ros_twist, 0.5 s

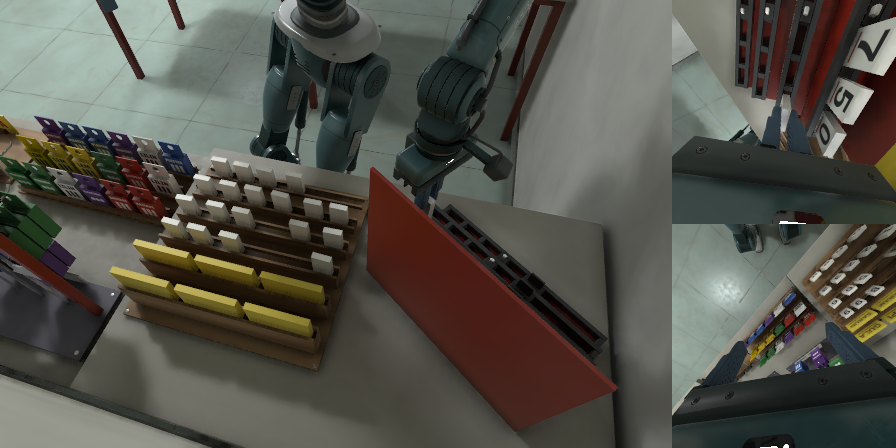R 416 26 374, 0 0 -100, 0 100 0, 110. L 202 556 165, -1 -1 -100, 100 -6 -1, 10. Base. Camera 548 776 695, -33 -44 -84, -76 65 -4

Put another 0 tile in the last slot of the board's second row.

right_twist: {linear: {x: 0.000, y: 0.000, z: 0.000}, angular: {x: 0.00, y: 0.00, z: 0.00}}
right_gripper: {position: 0.110}
left_twist: {linear: {x: 0.002, y: 0.004, z: -0.019}, angular: {x: 0.00, y: 0.00, z: 0.00}}
left_gripper: {position: 0.000}
cmd_vel: {linear: {x: 0.000, y: 0.000}, angular: {z: 0.000}}
